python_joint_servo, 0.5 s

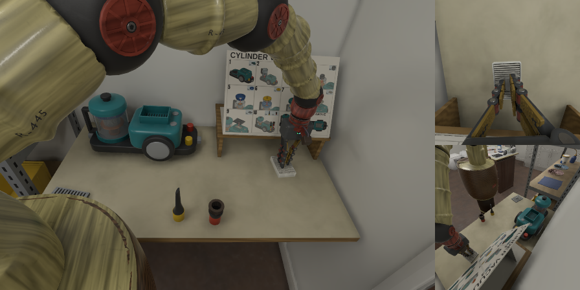R joints 56 63 22 47 0 47 -54, 463 -638 90, 1 -1 -100, 3 100 -1, 11. Torso joints 371. Camera -117 -231 703, 73 -18 -65, -18 -98 8
arm.servo_j([0.975, 1.103, 0.387, 0.816, 0.000, 0.816, -0.949])
arm.gripper.move(0.011)
torso.move(0.371)

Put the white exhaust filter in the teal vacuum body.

arm.servo_j([0.880, 0.753, 0.562, 1.163, 0.007, 0.658, -1.157])
arm.gripper.move(0.000)
